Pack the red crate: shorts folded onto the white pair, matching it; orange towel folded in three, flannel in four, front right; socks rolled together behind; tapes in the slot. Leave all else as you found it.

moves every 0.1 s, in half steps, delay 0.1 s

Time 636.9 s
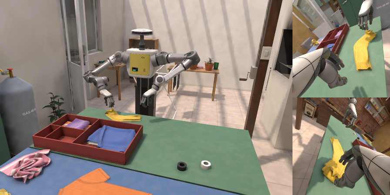C520 R418677688507600494576491435053t513516634i525585635m507586636r488586631e351636782 L504661650500600500589500546031t515473634i525426635m506425635r489425631e598567689

R487508517498508500500t501509499i500496500m500498500r500496500
R486514519498510500500t500502500i500497500m500497500r500498500
R486516519498510498500t500504499i500497500r500497500
R486516519498508498500t501510498i499494499m500495499
R489518517498508498500t500501500i500497500m500497500r500497500
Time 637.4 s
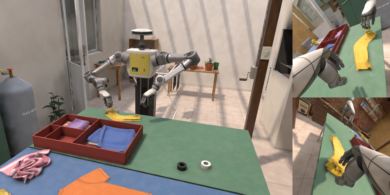C520 R414681692507599492570489429039t514525633i525580635m507581635r488581631e351638790 L504661650500600500589500546031t515473634i525426635m506425635r489425631e598567689

R492518512497506497500t499500500m500499500
R496520509497504497500t499495501m500499500
R497520505498504498500
R499522504498502498500
R504522499495500497500
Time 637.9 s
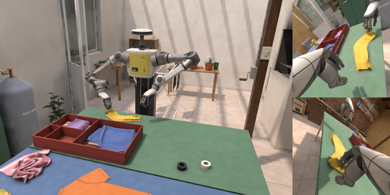C520 R413687694509599490567486427040t514523634i525579635m507579635r488580631e352642795 L504661650500600500589500546031t515473634i525426635m506425635r489425631e598567689

R507522494495500495500
R510518492495500497500
R512512489495500497500
R515506484
R517504484
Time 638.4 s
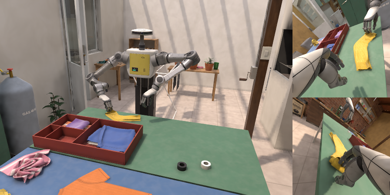C520 R416691691513598486566481427040t514523634i525579635m507579635r488580631e355646794 L504661650500600500589500546031t515473634i525426635m506425635r489425631e598567689

R516506486
R512508489
R509506492
R505504497
R504502499
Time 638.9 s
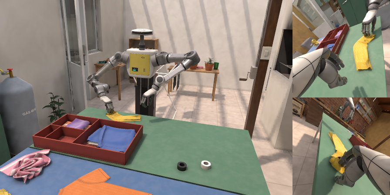C520 R419693688513598486566481427040t514523634i525579635m507579635r488580631e358648791 L504661650500600500589500546031t515473634i525426635m506425635r489425631e598567689

hold
Rm500501501
hold
R498498502498500498500
R498498502495500497500
R499496504492500493500
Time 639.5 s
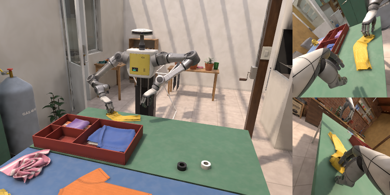C520 R419693687514598484566479428040t514523634i525579635m507579636r488580631e358648792 L504661650500600500589500546031t515473634i525426635m506425635r489425631e598567689

R499496504490500490500
R498494502487500486500
R498494502485500487500
R500496502487500488500
R502498500492500491500
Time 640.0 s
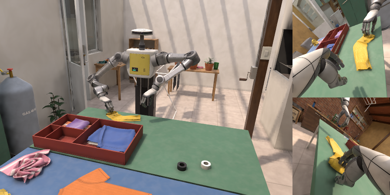C520 R419692687524593474563464431040t514523634i525579635m507579636r488579631e357649798 L504661650500600500589500546031t515473634i525426635m506425635r489425631e598567689

R505498495
R509498492500502502500
R512500489505502505500
R510500492508500507500
R507500494510498510500
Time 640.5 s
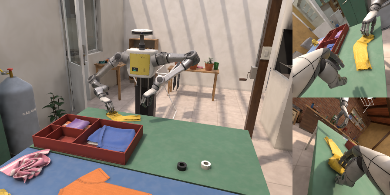C520 R421692685523594475563467430040t514523634i525579635m507579636r488579631e359650794 L504661650500600500589500546031t515473634i525426635m506425635r489425631e598567689

R504502499513500512500
R502502500513500512500
R502500500510500510500
R502500500508500507500m500500499
R502500502503500503500
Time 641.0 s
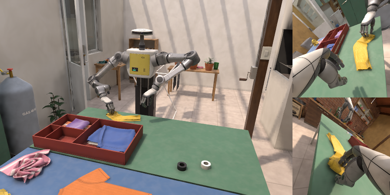C520 R422693684514598485566480427040t514523634i525579635m507579635r488579631e360650788 L504661650500600500589500546031t515473634i525426635m506425635r489425631e598567689

hold
hold
Rm500499500
Rt500501500i500499500r500498500
R498498502498500498500m500501500r500496500
R498498502497500497500t500507499i500496499m500499500r500495500
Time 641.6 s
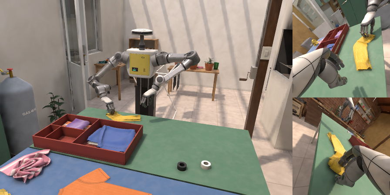C520 R422693685514598485566479428039t514523634i525578635m507579635r488577631e360650789 L504661650500600500589500546031t515473634i525426635m506425635r489425631e598567689

R498498502495500495500t500501500i500499500r500499500
R498500502492500493500t500503500i500497500m500496500r500497500
R499500504490500492500t500502501i500497501m500496501r500495500
R499500504488500490500t501503500i500496500m500495500
R500500502487500488500t501504500i500495500m500496500r500496500
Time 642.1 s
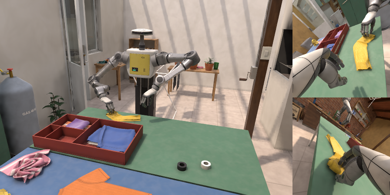C520 R421693685520595478564470429029t515529634i525573636m507575635r488571631e360650793 L504661650500600500589500546031t515473634i525426635m506425635r489425631e598567689

R500500502487500488500t501504500i500495500m500495500r500496500
R500500502487500488500i500495500m500496500
R500500502487500488500t500503500i500495500m500495500r500497500
R500500502487500488500t501503500m500495500
R500500502488500490500t500506499i499496499m500498500r500497500
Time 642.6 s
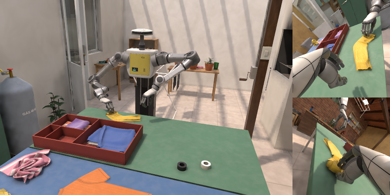C520 R422693684530589467560455434017t516534634i525566635m507567635r488566631e359650798 L504661650500600500589500546031t515473634i525426635m506425635r489425631e598567689

R500500502488500490500t502519494i498489496m500495498r500495500
R500500502489500488500t503529488i498483493m499492496
R500500502490500490500t502524490i499487495r500497500
R500500502490500492500t501519492
R500498502492500493500t501518492m500494498r500498500
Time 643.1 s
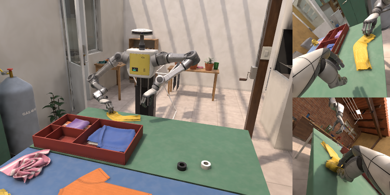C520 R422693684538583458556444439002t518545632i525561634m506564634r489561632e356648799 L504661650500600500589500546031t515473634i525426635m506425635r489425631e598567689

R500498502t501517493i498488496r500498500
R500500502498500498500t501514494i498489496r500498500
Rt501512496i498490497m500495499r500498500
R500498502500500500500t500510496i498491497
Rt500508497i499492497m500496499r500498499
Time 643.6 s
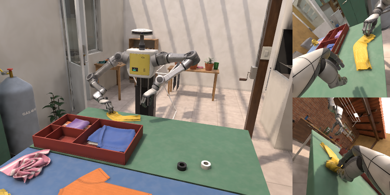C520 R422693684539581456554441440002t518544632i525561635m506563635r488559632e355646798 L504661650500600500589500546031t515473634i525426635m506425635r489425631e598567689

Rt500507498i499493498m500497499
Rt500505499i499495499m500498499
Rt500504499i499496499r500499500
Rt500503500m500498500
R502498502t500501500i500497499m500499500r500499500
Rt499500500i500498500
R502498502r500499500
Rt500499500i500499500r500499500
hold
Rt500507498i499496498m500498499
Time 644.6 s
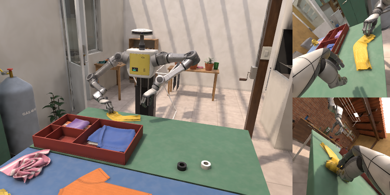C520 R422693684539581457554441440001t517543633i525559635m506561635r489557631e356647798 L504661650500600500589500546031t515473634i525426635m506425635r489425631e598567689

Rt502519493i498490496m500495498
Rt503529487i497484493m500491497
Rt503530486i497483492m500491496
Rt503529486i497482492r500499500
Rt503529486m499490496
Rt503529486i496482492r500498500
Rt503530485
Rt503530486i496481492
Rt503529486m500492496r500499500
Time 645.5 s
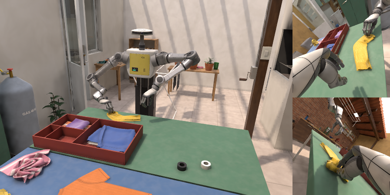C520 R422693684539581457554441440000t518545633i522560636m506558634r489554631e356647798 L504661650500600500589500546031t515473634i525426635m506425635r489425631e598567689

Rt503529486
Rt503529485i498479491m500492496r500499500
R500496502t503530485
R502494502505500503500t503529485m499491496r500499500
R504492499508498507500t503529486i490484493
R504492499510500510500t503529486r500499500
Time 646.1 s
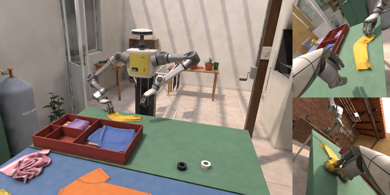C520 R422692684538583458556444439000t518546633i531556635m506558635r489553631e356647798 L504661650500600500589500546031t515473634i525426635m506425635r489425631e598567689

R505488497513500514500t503529486i492482492m500491496
R505486497517500515500t503528486i497477490
R505484497518500517500t503528485i499476489
R505484495518500517500t503528485m500491495r500499500
R505484495518500517500t503528485
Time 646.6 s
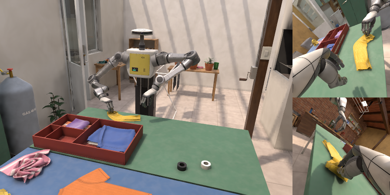C520 R423690683527592471562461432000t518548633i523561637m506558635r489552631e359650793 L504661650500600500589500546031t515473634i525426635m506425635r489425631e598567689

R505484497518502519500t503528485
R505484497518502519500t503528486
R507486494518500517500t503528486
R507486494518498517500t503528486
R507486494518500517500t503528486
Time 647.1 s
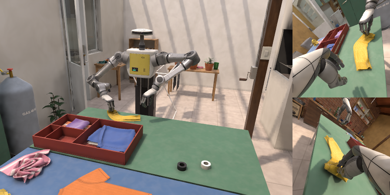C520 R424687682512599487566483427000t518548633i524561637m506558635r489552631e359647781 L504661650500600500589500546031t515473634i525426635m506425635r489425631e598567689

R507488494518500519500t503527486
R507488494520500518500t503527485
R507488496517500515500t503527486
R505490497515500513500t503527486
R503492497513500512500t503527486
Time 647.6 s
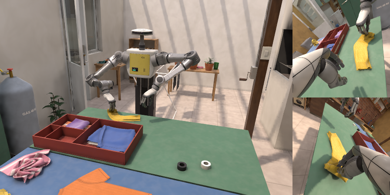C520 R425684681496600504567505426000t518548633i524561637m506558635r489552631e361642768 L504661650500600500589500546031t515473634i525426635m506425635r489425631e598567689

R503494497510500508500t503527486
R502494500505500505500t503527486
Rt503527486
Rt503527486
Rt503527486
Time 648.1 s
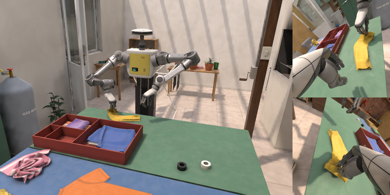C520 R425683680491599510566514427000t518548633i524561637m506558635r489552631e362640764 L504661650500600500589500546031t515473634i525426635m506425635r489425631e598567689

Rt503527486
Rt503527486
Rt503527486
R498500502t503527486
Rt503527486
Rt503527486
Rt503527486
Rt503527486
Rt503527486
R500498500503498503500t503527486
R502498500505498505500t503527486
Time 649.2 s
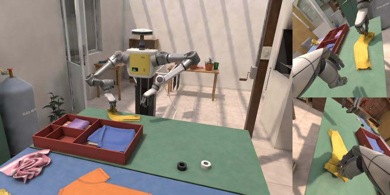C520 R425684680490599511567515427000t518548633i524561637m506558635r489552631e362640763 L504661650500600500589500546031t515473634i525426635m506425635r489425631e598567689

R505496497508498509500t503527486
R509496494513498512500t503527486m500490496
R510496492515496513500t503527486
R510496490516496517500t503527486
R512496489516496517500t503527485
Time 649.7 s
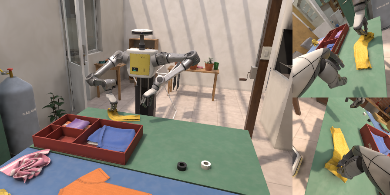C520 R427683679479595522566531432000t518548633i525561637m507558635r489552631e366636752 L504661650500600500589500546031t515473634i525426635m506425635r489425631e598567689

R512498489518496517500t503527485
R512498489518496519500t503527485
R512500489516496519500t503527486
R512502491516496517500t503527486
R512504489516496517500t503527486
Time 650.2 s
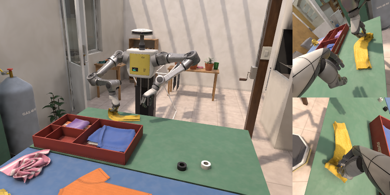C520 R430683676463586536562552441000t518548632i525561637m507558635r489552631e375631738 L504661650500600500589500546031t515473634i525426635m506425635r489425631e599567689

R512506489516496519500t503527486
R514506489516496519500t503527486
R514508489516496517500t503527486
R514510489514496517500t503527486
R512512487514496519500t503527486
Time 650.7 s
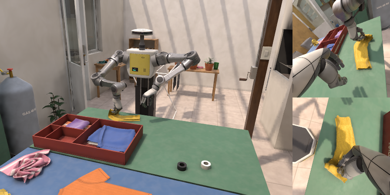C520 R433685673448572547553570452000t518548632i525561637m507558635r489552631e388627727 L504661649500600500589500546031t515473634i525426635m506425635r489425631e599567689

R514516487514494519500t503527486
R512516489514494516500t503527486
R510512492511496514500t503527486
R507508494506498511500t503527486
R505506497504498507500t503527486
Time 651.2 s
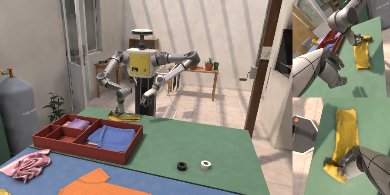C520 R435689670437557553544582464000t518548632i525561637m507558635r489552631e403625719 L504661649500600500589500546031t515473634i525426635m506425635r489425631e599567689

R502502500t503527486
Rt503527486
Rt503527486
Rt503527486
Rt503527486
Rt503527486
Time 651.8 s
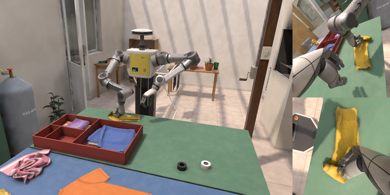C520 R436689669436556553543583464000t518548632i525561637m507558635r489552631e404625719 L504661650500600500589500546031t515473634i525426635m506425635r489425631e599567689

Rt503527486
Rt503527486
Rt503527486
Rt503527486
Rt503527486
Rt503527486
Rt503527486
Rt503527486
Rt503527486
Rt503527486
Rt503527486
Rt503527486
Rt503527486
Rt503527486
Rt503527486
Rt503527486
Rt503527486
Rt503527486
Rt503527486
Rt503527486
Rt503527486
Rt503527486
Rt503527486
Rt503527486
Rt503527486
Rt503527486
Rt503527486
Rt503527486
Rt503527486
Rt503527486
Rt503527486
Rt503527486
Rt503527486
Rt503527486
Rt503527486
Rt503527486
Rt503527486
Rt503527486
Rt503527486
R500500502502500502500t503527486
R502502500503498503500t503527486
R505504497503498503500t503527486e524490489
R505504497503498503500t503527486e526484486
R505504497503496503500t503527486e528484486
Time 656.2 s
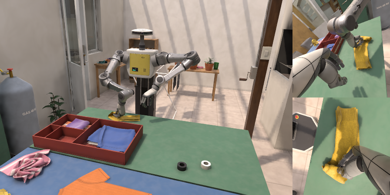C520 R436690668434553553541585467000t518548632i525561637m507558635r489552631e408623717 L504661650500600500589500546031t515473634i525426635m506425635r489425631e599567689

R505504497503496503500t503527486e528486488
R503504497t503527486
R502502498500498502500t503527486
R500500502t503527486
Rt503527486
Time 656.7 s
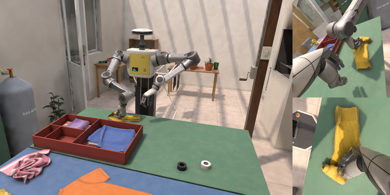C520 R438691667432550553540586469000t518548632i525561637m507558635r489552631e412621715 L504661650500600500589500546031t515473634i525426635m506425635r489425631e598567689

Rt503527486
Rt503527486
Rt503527486
Rt503527486
Rt503527486
R498498502t502522490i497481492m499493496r500502500
R498496502t500509497i499489496m500497498r500505500
Rt499493501i500500498m500504500r500511501
R497496505t499494502i499498499m500501500r500506500e505490493
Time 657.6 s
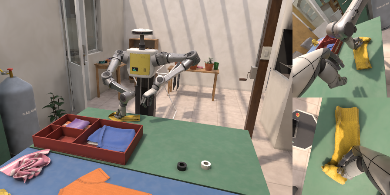C520 R438691667431550553540586469000t518547633i526561637m506558635r489555631e412621715 L504661650500600500589500546031t515473634i525426635m506425635r489425631e598567689

R497496505500502502500t498490502i499501499m500504501r500506500
Rt498490501i499505499m500507501r500505500
Rt499495500i500505500m501508500
R498498502m501507500
Rt500501500m501507501
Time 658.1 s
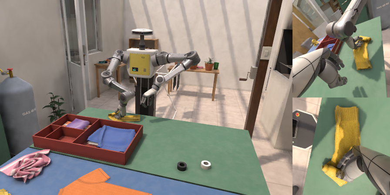C520 R437690667432550553539587469012t516535635i525565635m506562634r488565632e411620714 L504660650500600500589500546031t515473634i525426635m506425635r489425631e598567689

R500500502502500500500
Rm500506502
Rm500506502
Rm500507502
hold
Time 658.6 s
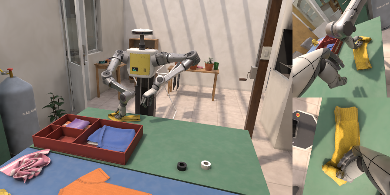C520 R438690667432550553539587469013t516536635i525565636m507564635r488565632e412620714 L504661650500600500589500546031t515473634i525426635m506425635r489425631e598567689

R500500502
R502498500500500500500m500507502
R505498497500498498500
R507496494t500499500i500501500m500507502r500501499
R510494492498500498500
R510492492498500498500i500501500m500506501r500502500
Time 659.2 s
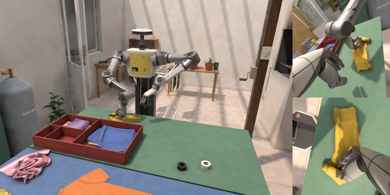C520 R439689665432551553541586469016t516535635i525566636m507568636r488566631e413619714 L504661650500600500589500546031t515473634i525426635m506425635r489425631e598567689

R509494494
R507494494500500498500m500502500
R505494497m499500500
R502496500498500498500m500499500
Rm500498500
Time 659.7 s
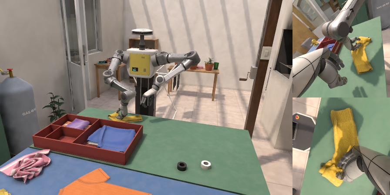C520 R442688663433553552542585468017t516535635i525566636m506571636r488567631e415618713 L504661649500600500589500546031t515473634i525426635m506425635r489425631e598567689

R498498502m500496499
Rm500497499
hold
Rm500499500
hold
R497498505
hold
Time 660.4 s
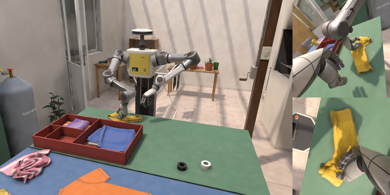C520 R442688663433553552542585468015t516535635i525566636m506567635r488567631e415618713 L504661650500600500589500546031t515473634i525426635m506425635r489425631e598567689

hold
hold
R499490504497500497500t500498500i500502500m500501500r500501500
R499482504494500491500t500499500i500501500
R497476505491500486500t499496500i500504500m500504500r500504500
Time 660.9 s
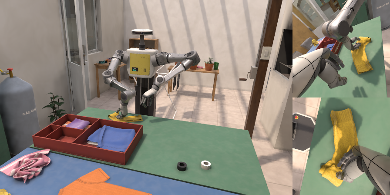C520 R441687663434555551543584466017t516534635i525567636m506567635r488568631e412618714 L504661649500600500589500546031t515473634i525426635m506425635r489425631e598567689

R495472505488500482500t500499500i500501500m500501500r500501500
R493466506483500477500t499497500i500503500m500503500r500503500
R495462505480500476500t500499500i500501500m501500500r501500500
R493468508480502474500t499496500i500504500m500504500r500504500
R493476508482502473500t500500499i500501500m500501500r500500499
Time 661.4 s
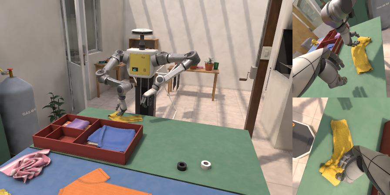C520 R441680663446573541558568455023t515531635i525570636m507570635r489571631e394618719 L504661650500600500589500546031t515473634i525426635m506425635r489425631e599567689

R491482508482500473500t500497500i500503500m500503500r500503500
R488486511480500472500t500499500i500500499m500501500r500501500e439514540
R485490516480500472500t499496500i500504500m500504500r500504500
R482492520480500474500t500499500i500501500m500501500r500501500
R478492523480502474500t499496500i500504501m500503500r500504500
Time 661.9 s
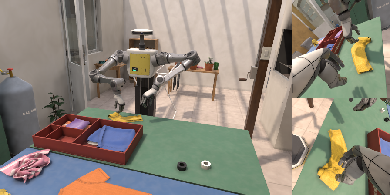C520 R440677665467591525572542445031t515527634i525574635m506574635r489575631e377622732 L504661650500600500589500546031t515473634i525426635m506425635r489425631e599567689

R475494526480502472500t500499500i500501500m500501500r500501500
R472494531482500471500t499496500i500504500m500504500r500504500
R470496533482500473500t500499500i500500499m500501500r500500501
R468496533480500474500t499496500i500503500m500503500r500503500
R467498536480500474500t500499500i500501500m500501500r500501500
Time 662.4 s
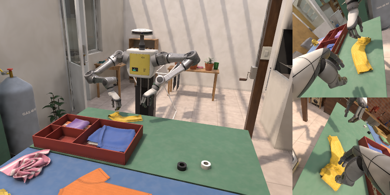C520 R434675671491599507579511440037t514524634i525577635m507578636r489578632e361630752 L504661650500600500589500546031t515473634i525426635m506425635r489425631e599567689

R469500535483500477500t499496500i500504501m500504500r500504500
R472500531486500481500t499495500i500505500m500505500r500505500
R478502523488500484500
R483502518493500487500
R492500510
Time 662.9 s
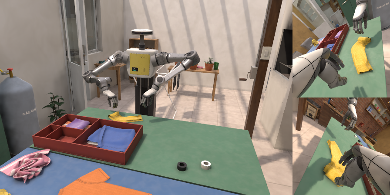C520 R427675678509599493579488440049t513518634i525583635m507583636r489584631e354633770 L504660650500600500589500546031t515473634i525426635m506425635r489425631e599567689

hold
R500498502500500500500
hold
Lt500501500
R491498506500502500500 L493498504500506500500
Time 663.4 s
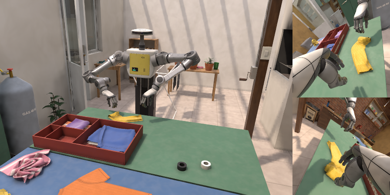C520 R427675679511599492579486440049t513518634i525583635m507584636r489584631e353633770 L504661650500600500589500546031t515473634i525426635m506425635r489425631e598567689

R482498510500504500500t500501500i500499500m500499500r500499500 L487498505500512500500t500501500i500499500m500499500r500499500
R471496516498506500500 L477498507500516498500
R463496520498510498500t500503500i500498500m500498500r500498500 L467498507500522498500t500502500i500498500m500498500r500498500
R452494525498512498500t500504500r500498500 L459502511501528496500
R446494526500514498500t501508499i500496500m500498500r500497500 L453502512501532496500i500498500m500498500r500498500
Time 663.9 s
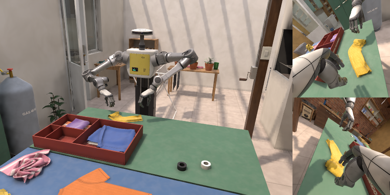C520 R418674683511599490574485434045t514521634i525582635m507582636r489582631e349631779 L497661651501600501595498530035t514475634i525424635m506423635r489423631e589561684

R444494526500514498500t500501500i500499500m500499500 L448502513501534496500t500501500e390434466
R447496528498514500500t500504499i500497499m500498499r500498500 L445502512499534496500t500501500r500499500e381440470
R448496525498514500500t500498500i500499500m500498500 L445502512499532494500t500501500i500499500e435502475
R450496525498514498500 L446504518499532494500t500502500m500499500r500499500e475550477
R456496522498516498500 L450506523501534496500
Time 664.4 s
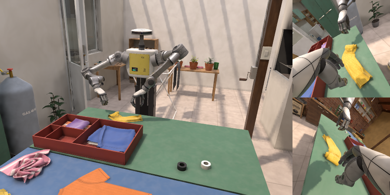C520 R403673689511599487564483425039t514524634i525579635m507579635r489580631e344627793 L482662654506600500600494499038t514476634i525422635m506422635r489422631e570557677

R458498523498516498500 L445504522499532496500i500499500m500499500r500498500
R456498524498516498500 L440506523499532496500r500499500
R454500524498516498500 L436508524499534496500t500501500i500498500m500499500r500499500
R454500524498518498500 L432508525499536496500i500499500e430540480
R456500524495520497500 L430510525499534494500t500501500i500499500m500498500r500499500
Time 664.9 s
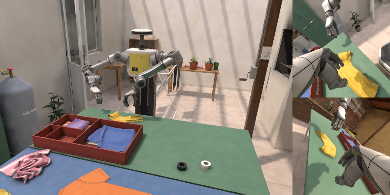C520 R391673695510598483551480417040t514523634i525579635m507579636r489579631e342624806 L466665659509600497594490468041t514478634i525420635m506421635r489420631e556566671

R458498523495520497500 L430512525497534495500t500501500m500499500
R459498521496518499500 L428516528497534497500t500501500i500499500m500499500r500499500
R463500520496518499500 L430516527497532497500t500501500e415538496
R467500517496518499500 L432518525497528497500e415530502
R471498516496516499500 L434520524495524497500
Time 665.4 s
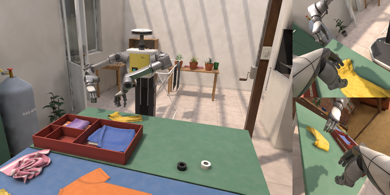C520 R380673700509597477535475410040t514523634i525579635m507579636r489579631e343625819 L446669666512599492579485441044t514479634i525419635m506419635r489419631e534575670

R476498513496514501500 L438522524495520497500
R482498510498512500500 L446528524495516497500
R485500507500510500500 L453534527495512497500
R489498504500508500500 L463536528496508499500e446524514
R493498504500506500500 L473536526496506499500
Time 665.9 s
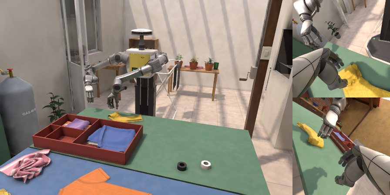C520 R374673702508596475526474407040t514523634i525579635m507579636r489579631e345627824 L431678672514598487570481431044t514479634i525419635m506419635r489419631e516583673

L482530522498504498500
R500498502500502502500 L490522519
L496510511498502500500
hold
hold
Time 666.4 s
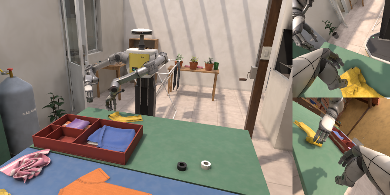C520 R373673702506597475524474406040t514523634i525579635m507579636r489579631e346628824 L428683675515598485568479430044t514479634i525419635m506419635r489419631e512586674

hold
hold
R504498501
R506498501 L504498501
hold
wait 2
